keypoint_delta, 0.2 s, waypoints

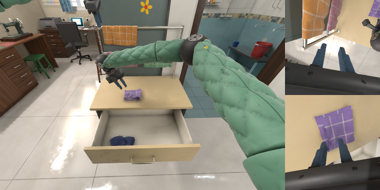R -136 475 668, 46 89 3, 89 -46 5, 27. L -256 109 805, -1 93 36, 2 36 -93, 30. Base. Head 0 39. Camera 1362, 0 64 77, 100 0 0

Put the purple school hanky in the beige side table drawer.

R535481502463509496477518496 L501499500 B500500500
